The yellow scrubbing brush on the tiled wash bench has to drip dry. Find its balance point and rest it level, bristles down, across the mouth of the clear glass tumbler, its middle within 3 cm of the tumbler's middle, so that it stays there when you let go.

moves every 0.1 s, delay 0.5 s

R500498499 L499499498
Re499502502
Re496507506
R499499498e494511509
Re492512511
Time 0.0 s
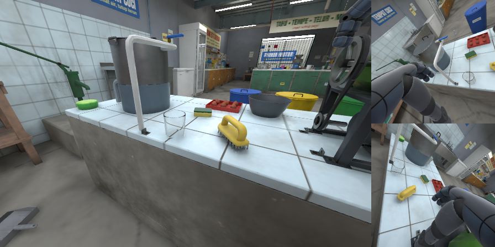C525 R581490313500600500473500596083t517489604i526592607m507592607e636492256 L471450311500600499527499404083t517511604i526408607m507408607e414428250

Re490513512
Re489514512
Re488514513
Rt500502501i500498500m500498500e486514514 L499499499
R497501502501503500500t500511501i500488500m500488500
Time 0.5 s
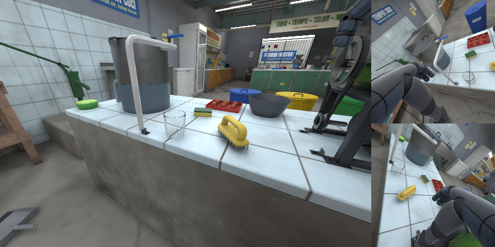C525 R581490313500600500473500596083t517489604i526592607m507592607e635495259 L471450310500600499527499404083t517511604i526408607m507408607e414428250

R493504505501508500500t500511501e505490498
R489508509500512499500t500506501i500489500m500489500e514475493
R486510512500514500500t500505500i500495500m500495500e515463494
R485511512500515500500i500499500m500499500e512464499
R487512512500515500500t500513500i500494500m500498500e499481511
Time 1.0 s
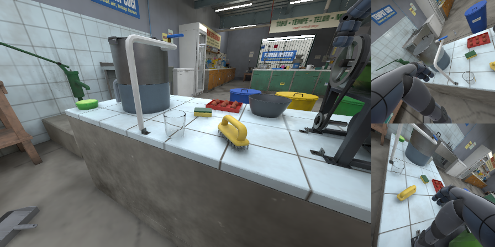C525 R581490313499600500474500597083t517491605i526590607m507590607e628503265 L471450310500600499527499404083t517511604i526408607m507408607e414428250

R488510512500515501500t500502500i500498500m500499500e489500520
R486511512500516501500t500499500i500499500e482510526
R484513514501517500500i500501500e477511529
R482513515501518500500e475508529
R482514515500519500500e475504528
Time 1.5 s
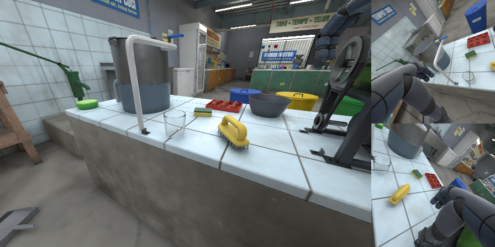C525 R575496319501600500498500600060t517503606i526578607m507578607e633490264 L471450311500600499527499404083t517511604i526408607m507408607e414428250

R482514515500519500500e477495526
R483514515500518500500e481485523
R484514515500518499500e481480522
R484515515500519500500e479480521
R483516515500519500500e476483521
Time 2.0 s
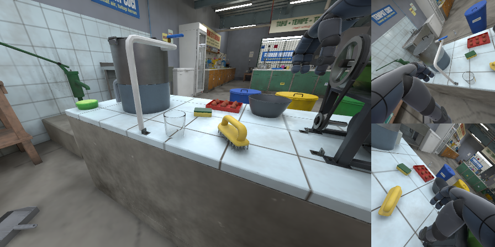C525 R567503328499600500530500595058t517504606i526577607m507577607e624493277 L471450310500600499527499404083t517511604i526408607m507408607e414428250

R484516514500519500500e474486520
R484516514500519500500e472489519
R484516514501519500500e470492518
R485516514501518500500e470496516
R485517514500518500500e468500515
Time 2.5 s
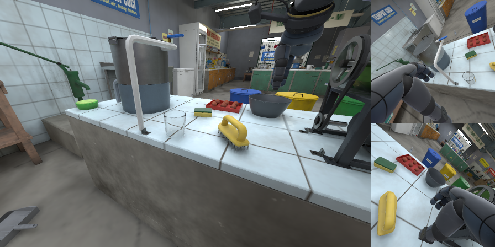C525 R558512337500600500562500578058t517504606i526577607m507577607e614485290 L471450310500600499527499404083t517511604i526408607m507408607e414428250

R485518513500519500500e467502513
R486518512500519500500e466501512
R488517511500517500500e469498509
R490515509500514500500e473498507
R492511506501511500500e478499505
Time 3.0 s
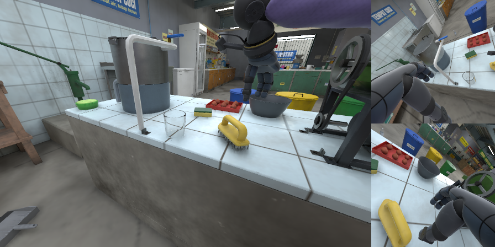C525 R549521346500600500586500551058t517504606i526577607m507577607e599479299 L471450310500600499527499404083t517511604i526408607m507408607e414428250

R495509504501508500500e483501504
R497504502500505500500
hold
hold
hold
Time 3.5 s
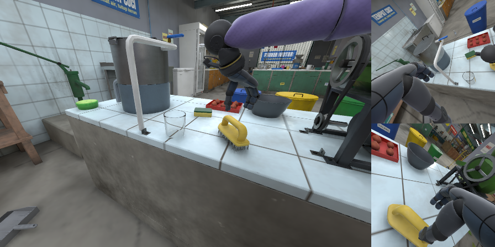C525 R543531352500600500598500522058t517504606i526577607m507577607e583479305 L471450310500600499527499404083t517511604i526408607m507408607e414428250

hold
hold
R500497498
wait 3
R500505499t500504500i500495500m500495500e495499501
R500512500e493499501
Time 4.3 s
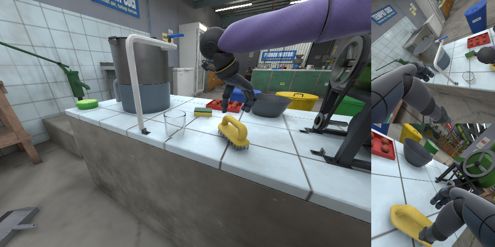C525 R542533353500600500599500516058t517504606i526577607m507577607e579479306 L471450310500600499527499404083t517511604i526408607m507408607e414428250

R500517500i500495500m500495500e493504501
R500518500501501500500t500504500i500495500m500495500e493509501
R500515499
R500509499t500503500
R500504499t500501500i500498500
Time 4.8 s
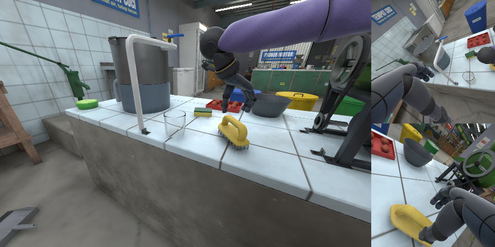C525 R542534353500600500599500516056t517504606i526576607m507576607e579478306 L471450310500600499527499404083t517511604i526408607m507408607e414428250

Rt500507499i500494499m500497499
Rt500502500i500498500m500499500
Rt500507499i500494499m500497499
Rt500504500i500495500m500495500
Rt500504500
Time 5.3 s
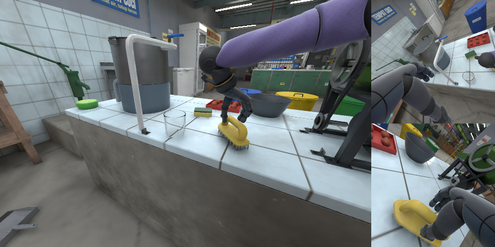C525 R542543354500600501599500515044t517510606i526569607m507569607e577481306 L471450310500600499527499404083t517511604i526408607m507408607e414428250

Rt500503500i500496500m500496500
Rt500503500i500496500m500496500
Rt500504500i500496500m500496500
Ri500496500m500496500
Rt500499500i500501500m500501500
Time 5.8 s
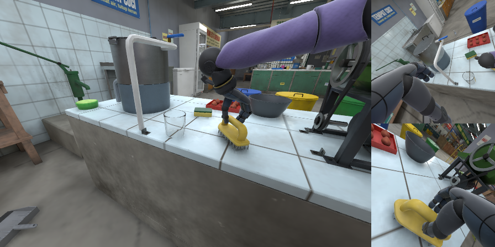C525 R542543354500600501599500515031t517517605i526563606m507563606e577481306 L471450310500600499527499404083t517511604i526408607m507408607e414428250

Rt500506499i500496499m500499500
Rt501513497i500492497m500496499
Rt501517496i500488496m500494498
Rm500494498
Rt501516496i500488496m500493498
hold
Ri500488496
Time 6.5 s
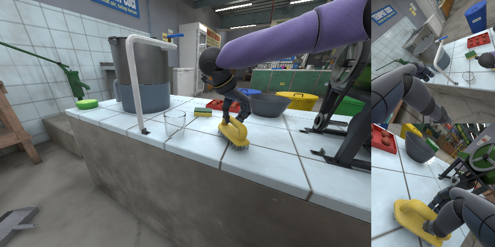C525 R542543354500600501599500515023t517520605i526559606m507559606e577481306 L471450310500600499527499404083t517511604i526408607m507408607e414428250

R500497499
R500490499
R500481499
R498470499e497480501
R496462499e493469501
R490460500e488466500
R485463501e480469500
R478467502e472472499
R473472503e467481499
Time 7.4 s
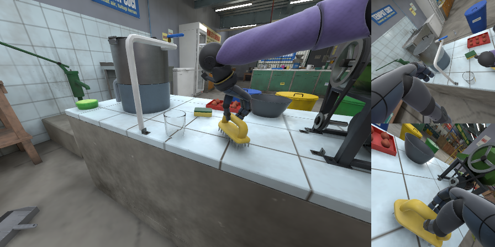C525 R542540354500600501599500515021t517521605i526558606m507558606e577480306 L471450310500600499527499404083t517511604i526408607m507408607e414428250

R475480502e470491499
R481488501
R490493500
hold
hold
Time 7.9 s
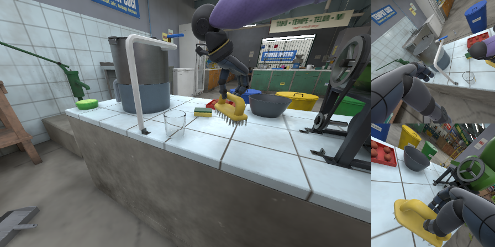C525 R535521355500600501599500515021t517521605i526558606m507558606e570462306 L471450310500600499527499404083t517511604i526408607m507408607e414428250

hold
R493497500500495500500
R485497501500490500500
R477497501500486500500
R473497502500483500500
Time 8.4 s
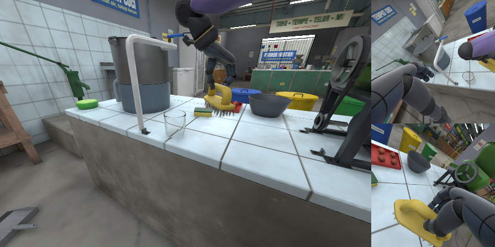C525 R526515356500600500599500515021t517521605i526558606m507558606e562459305 L471450310500600499527499404083t517511604i526408607m507408607e414428250

R471498503500482500500
R471499503500481500500
R471500503500481500500
R471501503500482501500
R472502503500482501500
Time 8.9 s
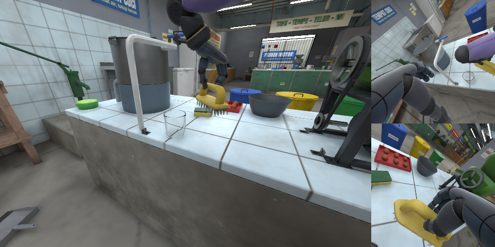C525 R519515357500600500595500531021t517521605i526558606m507558606e558459305 L471450310500600499527499404083t517511604i526408607m507408607e414428250

R473502502500482500500e483503496
R476502502501484500500
R480502501501487501500
R486502500500491501500
R491501500500494500500
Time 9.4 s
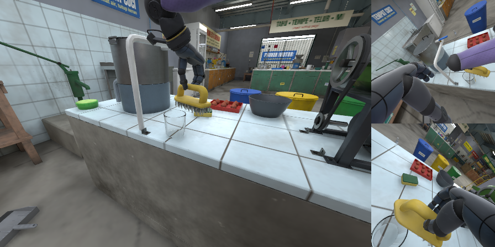C525 R503516359500600500578500562021t517521605i526558606m507558606e549460304 L471450310500600499527499404083t517511604i526408607m507408607e414428250

R496500500500496500500
hold
hold
R501498498
hold
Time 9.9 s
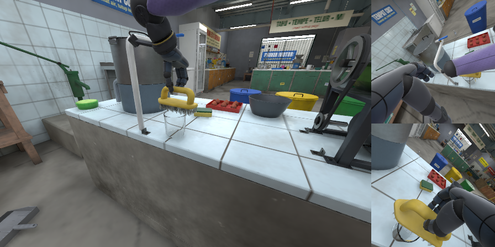C525 R492518361500600500561500579021t517521605i526558606m507558606e543462303 L471450310500600499527499404083t517511604i526408607m507408607e414428250

R501500498
R501502498
R501503498
R502502498
R501502498
R501501499
R501498499
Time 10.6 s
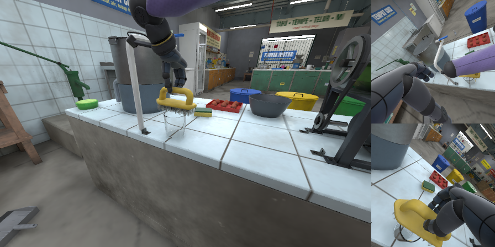C525 R491518361500600500559500581021t517521605i526558606m507558606e543462303 L471450310500600499527499404083t517511604i526408607m507408607e414428250

hold
hold
hold
hold
hold
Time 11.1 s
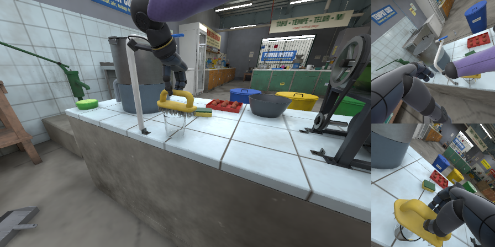C525 R491520361500600500559500581021t517521605i526558606m507558606e543463303 L471450310500600499527499404083t517511604i526408607m507408607e414428250

Ri500489496
Rt501508498i500495498m500497499
Rt500499500i500501500m500501500
R500499499t500498500i500502500m500502500
Rt500496500i500504500m500504500
Ri500504500m500504500
Rt500497500
Rt500499500i500502500m500502500
hold
R501494498t500488500i500513500m500513500
R501488498t500481500i500520500m500520500
R501480499
R501473499
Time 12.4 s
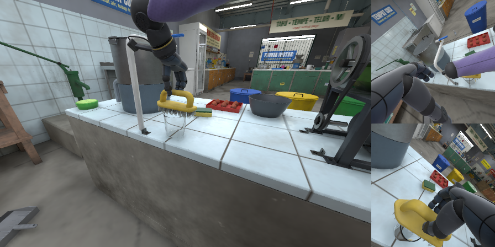C525 R491520361500600500559500581031t517516605i526563606m507563606e543463303 L471450310500600499527499404083t517511604i526408607m507408607e414428250

R506467496t500496500
R513463493
R521465490e522477499
R528470487
R528477487
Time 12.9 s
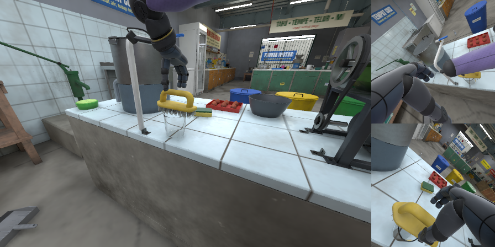C525 R491514361500600500559500581066t517500606i526582607m507582607e543461303 L471450310500600499527499404083t517511604i526408607m507408607e414428250

R523483489
R514489493
hold
R501498498
hold
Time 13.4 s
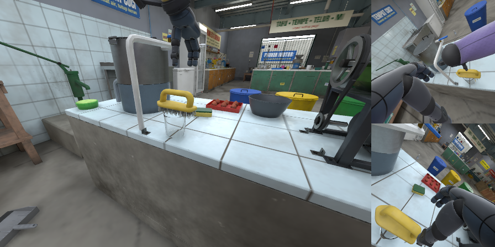C525 R501497356499600500559500581071t517497606i526583606m507583606e554450302 L471450310500600499527499404083t517511604i526408607m507408607e414428250

hold
hold
hold
R500499499
hold
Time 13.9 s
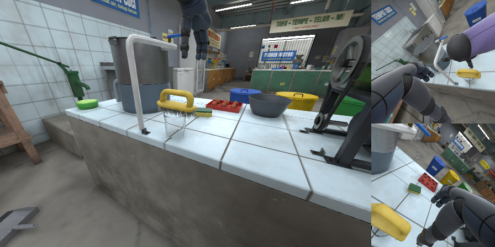C525 R506494354500600500559500581071t517497606i526583606m507583606e562447301 L471450310500600499527499404083t517511604i526408607m507408607e414428250

hold
hold
hold
hold
hold
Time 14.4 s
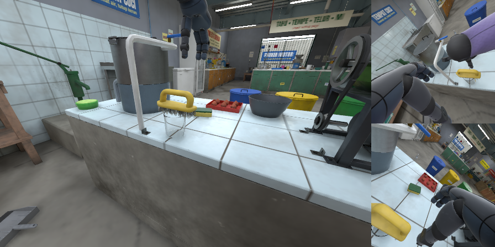C525 R506494354500600500559500581071t517497606i526583606m507583606e562447301 L471450310500600499527499404083t517511604i526408607m507408607e414428250

done
